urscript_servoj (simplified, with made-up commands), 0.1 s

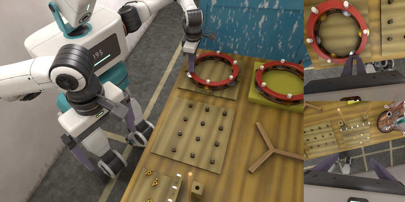R joints 140 29 -118 76 -49 101 -140, 470 -200 318, 0 0 -100, 0 -100 0, 128. L joints 107 93 -102 134 -87 95 -117, 292 368 65, 0 0 -100, 37 -93 0, 14. Torso joints 244. Base. Camera 782 -298 820, -50 41 -76, 72 69 -11
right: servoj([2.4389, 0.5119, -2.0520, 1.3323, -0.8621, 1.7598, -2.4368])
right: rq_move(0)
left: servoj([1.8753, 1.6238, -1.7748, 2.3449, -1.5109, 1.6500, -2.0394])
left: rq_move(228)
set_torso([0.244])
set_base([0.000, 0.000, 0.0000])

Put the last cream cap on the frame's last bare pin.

left: servoj([1.8641, 1.6257, -1.7824, 2.3466, -1.5246, 1.6350, -2.0400])
left: rq_move(255)
set_base([0.000, 0.000, 0.0002])
